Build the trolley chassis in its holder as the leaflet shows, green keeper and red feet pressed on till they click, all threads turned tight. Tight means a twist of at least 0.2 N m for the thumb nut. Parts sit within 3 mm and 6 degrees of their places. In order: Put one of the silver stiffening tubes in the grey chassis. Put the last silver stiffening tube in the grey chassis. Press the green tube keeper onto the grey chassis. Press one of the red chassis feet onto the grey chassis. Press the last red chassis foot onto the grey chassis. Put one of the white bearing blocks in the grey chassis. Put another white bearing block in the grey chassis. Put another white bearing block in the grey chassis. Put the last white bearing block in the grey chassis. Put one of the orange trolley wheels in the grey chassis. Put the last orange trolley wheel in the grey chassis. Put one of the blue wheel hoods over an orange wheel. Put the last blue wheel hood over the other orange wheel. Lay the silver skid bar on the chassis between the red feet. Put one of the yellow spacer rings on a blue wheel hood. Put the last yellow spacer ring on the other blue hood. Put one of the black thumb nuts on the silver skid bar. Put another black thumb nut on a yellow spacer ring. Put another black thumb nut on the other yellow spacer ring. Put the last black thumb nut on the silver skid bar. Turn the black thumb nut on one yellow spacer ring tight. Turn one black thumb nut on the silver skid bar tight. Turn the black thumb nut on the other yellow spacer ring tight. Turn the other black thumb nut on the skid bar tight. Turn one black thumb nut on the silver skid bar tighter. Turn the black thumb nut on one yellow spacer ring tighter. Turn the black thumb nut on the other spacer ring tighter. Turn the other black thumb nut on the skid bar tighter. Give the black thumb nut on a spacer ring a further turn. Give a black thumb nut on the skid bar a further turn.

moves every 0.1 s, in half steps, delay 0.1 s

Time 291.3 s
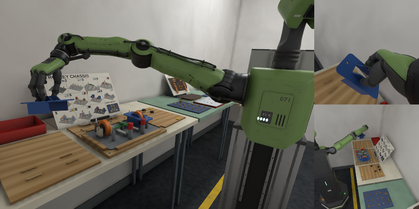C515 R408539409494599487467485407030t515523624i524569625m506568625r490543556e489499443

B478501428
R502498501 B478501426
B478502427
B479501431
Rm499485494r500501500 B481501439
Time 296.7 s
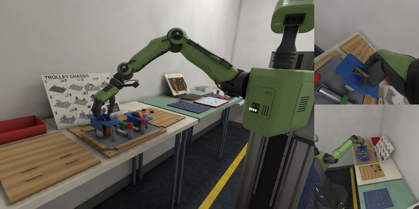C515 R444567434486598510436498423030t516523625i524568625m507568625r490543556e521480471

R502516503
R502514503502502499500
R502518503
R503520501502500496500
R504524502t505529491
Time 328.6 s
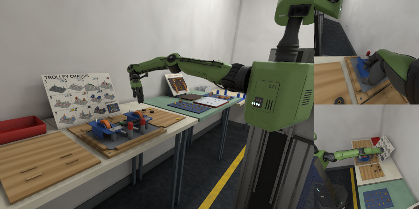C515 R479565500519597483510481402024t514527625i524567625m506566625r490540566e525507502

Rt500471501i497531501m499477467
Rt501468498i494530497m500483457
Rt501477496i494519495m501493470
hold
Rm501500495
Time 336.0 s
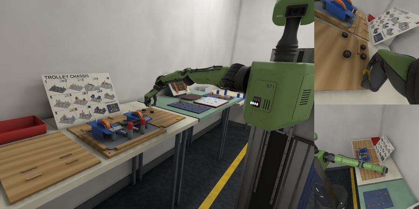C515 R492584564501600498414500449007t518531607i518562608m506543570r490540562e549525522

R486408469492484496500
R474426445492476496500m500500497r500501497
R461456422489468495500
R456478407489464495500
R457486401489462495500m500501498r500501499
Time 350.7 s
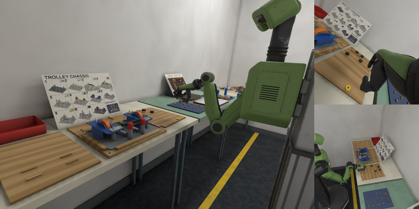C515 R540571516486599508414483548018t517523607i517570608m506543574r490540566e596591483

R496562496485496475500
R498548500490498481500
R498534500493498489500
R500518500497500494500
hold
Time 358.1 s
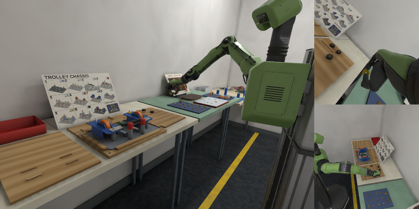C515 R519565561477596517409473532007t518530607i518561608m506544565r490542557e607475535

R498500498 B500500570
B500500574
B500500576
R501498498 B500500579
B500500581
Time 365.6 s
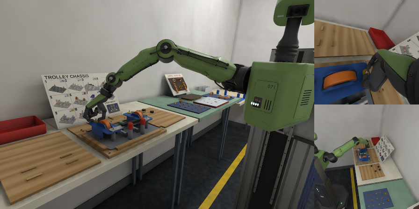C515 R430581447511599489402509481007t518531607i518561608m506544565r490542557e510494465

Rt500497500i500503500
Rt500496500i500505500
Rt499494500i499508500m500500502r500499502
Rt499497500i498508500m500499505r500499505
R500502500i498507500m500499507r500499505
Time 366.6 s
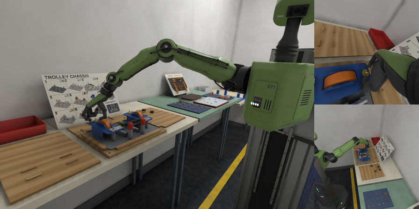C515 R430577447511599488403508479018t517524607i517573608m506543574r490540565e511492467

R500446500494492499500
R500464500497494499500i500497500
R500486500
hold
hold
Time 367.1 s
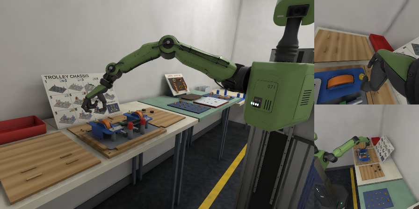C515 R430569447512598486404508474017t517524607i517569608m506543574r490540566e513489468

Rt500499501i500501502m500500501
Rt501494508i500509511m499501512
Rt501482516i501522517m499514535
Rt501471515i504530513m499537546
Rt498472507i505522505m501557536
Ri504509500m501542515
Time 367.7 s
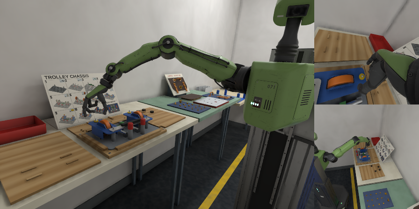C515 R430569447512598486404508475079t517496624i520601625m505579624r490540566e513489468

Rt498492499i504504499m501527502
hold
hold
hold
R498466501496496501500t500508501i500489501m500492500
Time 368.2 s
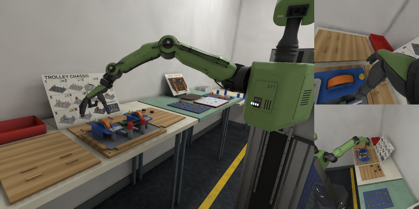C515 R430569447512598486404508475096t515488623i524605624m506606626r490540566e513489468

R499438510492496503500t500516501i500486501m500489500
R500440540484504515500t499515501i500487500m500489500
R499460572477514527500t499512500i500490500m500489500
R501480585473522532500t500513500i500489500m500489500
R500492584471528533500t500513500i500488500m500488500
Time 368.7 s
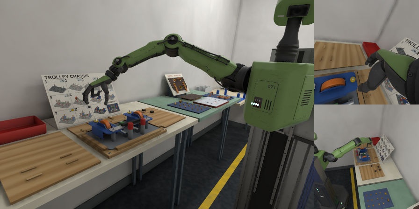C515 R429557462489594467402484486058t515511625i524583626m506586626r490540566e522486488

R500498574473532532500t500511500i500490500m500488500
R499500565475534531500t500503500i500495500m500495500
R497500562475536528500t500502500i500497500m500494500
R497502562474536526500i500498499m500498499
R496504560476538525500t500506499i499495499m500496499r500500497
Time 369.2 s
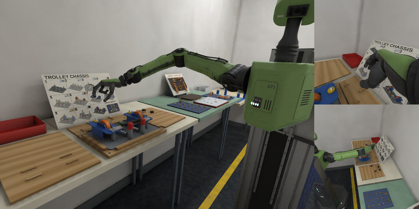C515 R427556480452576456413458525041t515519625i524574625m506576625r490540566e537504512

R497504557476542523500t500501500i500499500m500499500r500499500
R495504554479544519500t500504499i500498500m500497499r500500499
R495504551480544518500t500498500i500502500m501500500r500500502
R497506550481546515500i500502500
R497506550482548509500m500501501r500500501
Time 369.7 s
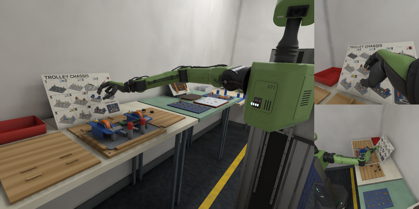C515 R425557494426560468436454562038t515520624i524573625m507574625r490540566e544529518

R501504549486550504500
R503502548487552499500
R506502549487552494500
R512500552487550492500
R521498553487548487500
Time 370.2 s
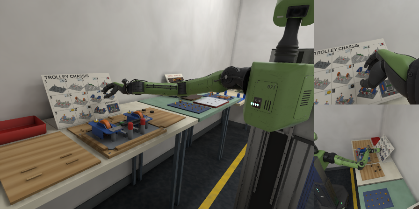C515 R426558508419559498472465589040t515519624i524574625m506575625r490540566e542548511

R526498555486548485500
R528500554484548482500
R531502551483546478500
R535502549482544476500
R537502550479542475500
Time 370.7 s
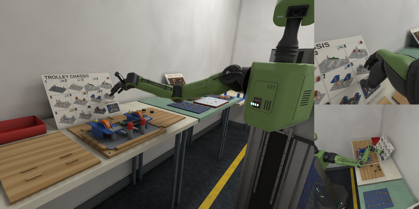C515 R434559523436574519509482598040t515519624i524574625m506575625r490540566e533551501

R542502549476540475500
R545502547474538474500
R547504546472536475500
R551506545469534475500
R556504545467532476500
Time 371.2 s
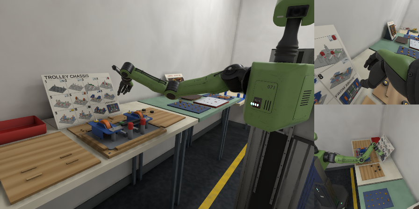C515 R447561535462591515541502591040t515519624i524574625m506575625r490540566e524543496

R561504542466530477500
R565504541461528477500
R571504539461526480500
R575504537459526484500
R578508535458526487500
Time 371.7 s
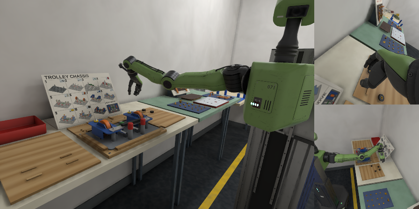C515 R468563546481597482567526570040t515519624i524574625m506575625r490540566e522528498

R579520530465530490500e516452525
R575534523478534488500
R548546512501530483500
R521550503520520480500
R507546496524510482500
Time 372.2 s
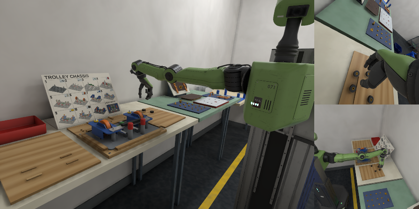C515 R482573550488597480585521549040t515519624i524574625m506575626r490540566e524524501

R501534494520502487500
R501516497512500492500
R502504499
hold
hold
hold
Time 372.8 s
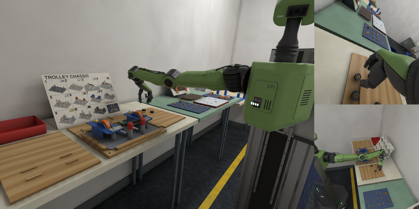C515 R482577549494599489586510549040t515519624i524574625m506575626r490540566e524529499

R499514498509498496500
R498528497516496492500
R497538495514496493500
R496540498511498495500
R500538500
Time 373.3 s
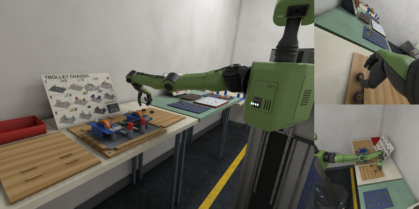C515 R482585549500600499585501552040t515519624i524574625m506575626r490540566e523535497

R500534500
R500528500500498500500e496506493
R500520500
R500508500
hold
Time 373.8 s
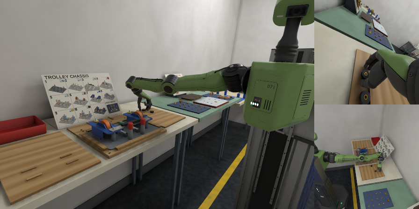C515 R482592549500600500585500553040t515519624i524574625m506575626r490540566e522537496

hold
R500500500
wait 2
Rt500505500i500496500m500495499
Rm500495499
Ri500496500m500495500
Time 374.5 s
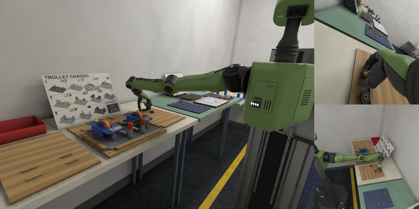C515 R482592549500600500585500553035t515522624i524572625m506572625r490540566e523537496

Rt500503500i500496500m500496500
Rt500503500i500496500m500496500
Rt500503500i500496500m500496500
Rt500503500i500496500m500496500
Rt500503500i500496500m500496500
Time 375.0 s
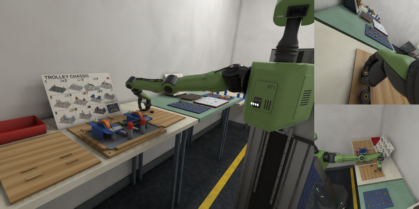C515 R482592549500600500585500553024t515527624i524566625m506565625r490540566e523537496

Rt500501500i500496500m500495500
Rt500502500i500499500m500499500
Rt501510498i499497499m500497498r500500498
Rt501517495i499495498m500495497r500500497
R500482500t501517495i499493498m500493497r500500497
R500452500500502500500t501517495i499491497m500492497r500500497
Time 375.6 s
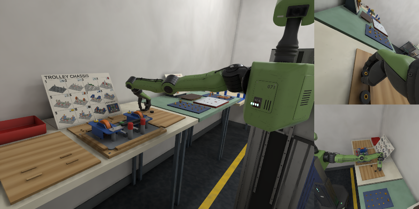C515 R482591549500600500585500553019t515529624i524564625m506563625r490540564e523537496

R501432502491502504500t501515496m500491497r500500497
R502430503476502511500r500500497
R504434507466498517500r500501497
R504440507463492520500
R503446505465484520500t502517495m499492497r500501497
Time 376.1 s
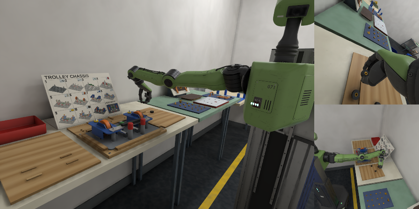C515 R482574550490598481584518552019t515529624i524563625m507563625r490541559e524524501

R502452503472478519500
R502460503478474514500
R501472502486476512500r500501499
R499482503491484508500
R500492500
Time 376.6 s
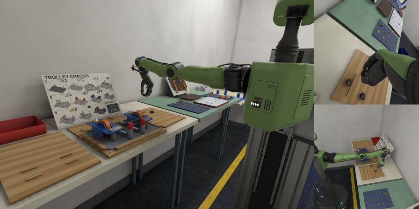C515 R482563550484589458568541561019t515529624i524563625m506563625r490542556e528517505

hold
hold
R475496490512490500500
R448490479524480501500
R429492468534474501500
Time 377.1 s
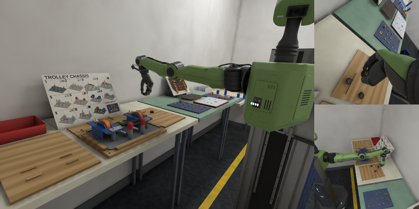C515 R478562549486591461563539567019t515529624i524563625m506563625r490542556e525520502

R424496461542470501500
R425498458542468506500
R429498458541468511500
R434496454540466514500
R438498452539464515500
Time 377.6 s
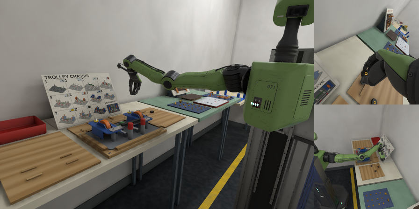C515 R458561539487599495539510592019t515529624i524563625m506563625r490542556e523536496

R444498451535464518500
R448496450532464520500
R452496448530462521500
R458498446529460522500
R461498444529458522500
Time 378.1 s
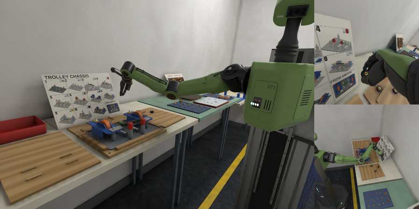C515 R443560527467593519505482598019t515529624i524563625m506563625r490542556e529548498

R466496444526456521500
R469496439523456521500
R473496437520454520500
R474498431518452517500
R479498428515452516500
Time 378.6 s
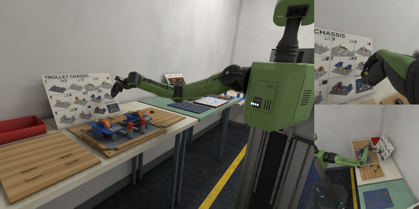C515 R434559510442579520471457585019t515529624i524563625m506563625r490542556e538551506

R485500426513450516500
R490500426512448514500
R493500423511448510500
R497500423512448507500
R504500426512448504500
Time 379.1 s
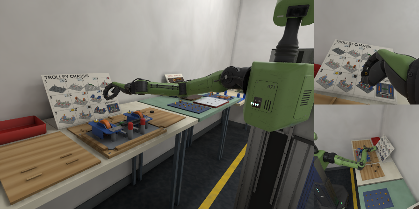C515 R431559489429570498442442557019t516529624i524563625m506563625r490542556e544544514

R511500426512446500500
R518498429512446497500t500516495i498492498r500501500
R519496430514448493500
R522496431520450490500
R523496430520452487500
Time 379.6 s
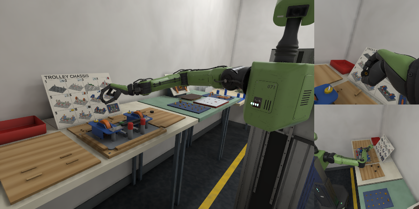C515 R436559466440575472420440510019t515529624i523564625m506563625r490543556e543521518

R525496429521452484500
R525498429523454480500
R527498428525456479500
R528498426525458479500
R531498427526460478500
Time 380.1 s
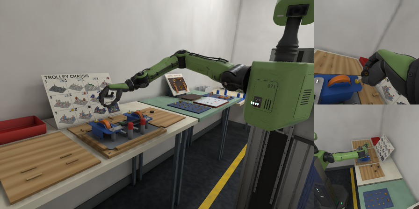C515 R444559448466589469417456467019t515529624i523564625m506563625r490543556e534493506

R533498426530460476500
R535500425531462475500
R536506427531468475500
R532526439529480479500
R524548456525490486500
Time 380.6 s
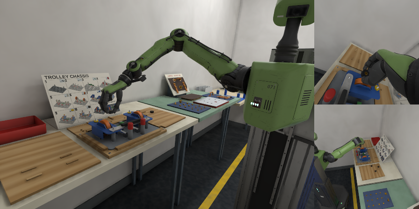C515 R455562427497600492428492431019t515529624i523564625m506563625r490543556e524474478

R512552478516500495500
R503544493509506499500
R501524502
R501506502
hold
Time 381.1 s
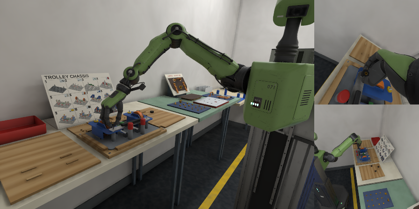C515 R456572425500600500427500432019t515529624i523564625m506563625r490543556e520475469

hold
hold
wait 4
R502502499
R503504501
R503506501
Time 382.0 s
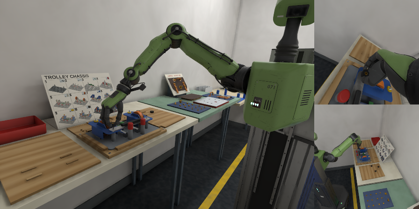C515 R456572425500600500427500432019t515529624i523564625m506563625r490543556e520475470

R502508499500502500500
R502508499
R500510500500502500500
R499506498500502500500
R499500498
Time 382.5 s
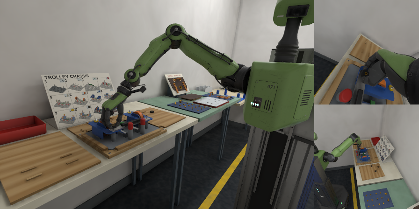C515 R457574425500600501426500433019t515529624i523564625m506563625r490543556e519476469

hold
hold
R500502500500502500500
R500506500
hold
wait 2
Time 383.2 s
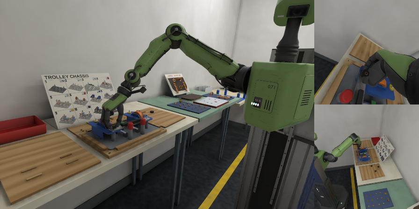C515 R457574425500600501425500434021t515527624i524564625m506563625r490543556e519476468

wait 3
Rt501509498i500496499m500496499
Rt500501500i500499500m500499500
Rt500499500i500502500m500501500
Rt500498500i500503500m500503500
R500504500500500500500t500497500i500504500m500504500
Rt500493500i500507500m500509500r500499502
Rt500494500i500506500r500498506
Rr500497507
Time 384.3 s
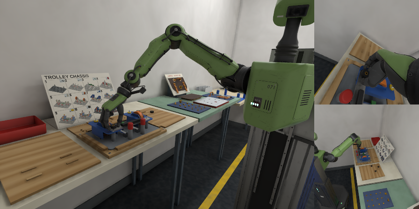C515 R457575425500600501425500434035t514521624i524571625m506571625r490542559e519476468

Ri500502500r500498506
Rt501500500r500499504
R501484502497496499500
R501454504493490500500
R491442527489488498500r500500501
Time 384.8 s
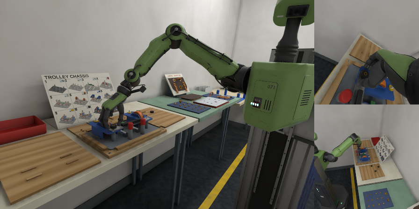C515 R456568426500600497428498431038t515520624i524573625m506573625r490540565e521475471

R480456561487488492500
R474474589488488489500
R475488600491490489500
R480494601492492491500
R486496600494494494500
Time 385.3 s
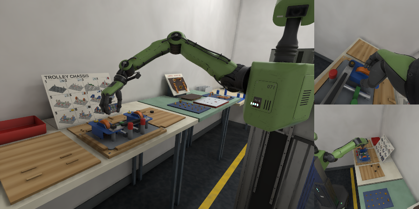C515 R451563450509599487435496424038t515520624i524573625m506573625r490540566e524484488

R489496600495494496500
R495496601496494498500
R499496601497494499500
R505498602500494500500
R509500602500496500500
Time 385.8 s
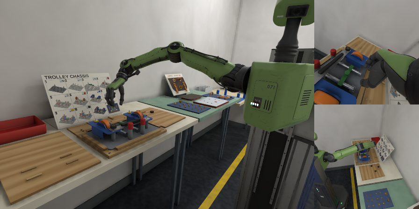C515 R451562479511598484439494421038t515520624i524573625m506573625r490540566e526494498

R515500600501496502500
R520500599
R523504597504498502500
R527506597
R531506595505500504500
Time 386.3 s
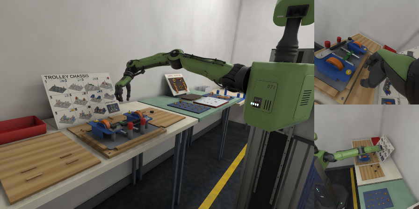C515 R458563506508599486440493420038t515520624i524573625m506573625r490540566e529503505

R535506594507500503500
R539508592509502503500
R540510591509502503500
R544510589510502505500
R541522578510504505500
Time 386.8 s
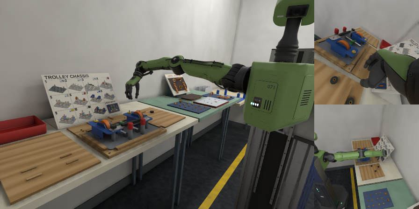C515 R468565529504600492440496420038t515520624i524573625m506573625r490540566e533511510

R531544559509504503500
R519554536508504502500
R507550514506504501500
R501536502
hold
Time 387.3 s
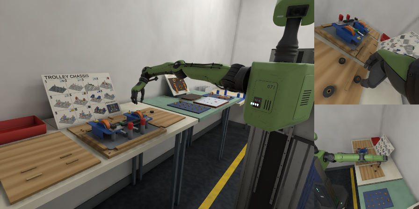C515 R473577538502600498437499422038t515520624i524573625m506573625r490540566e537517513

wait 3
R500500500
hold
hold
R500524500503504501500
R500546500503506501500
R500554500501510502500
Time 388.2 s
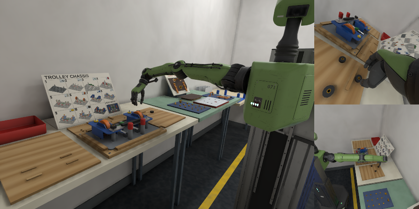C515 R473581538502600499435500424038t515520624i524573625m506573625r490540566e538518514

R499550498501510502500
R500538500501510502500
R500526500501508502500
R500514500
R500504500
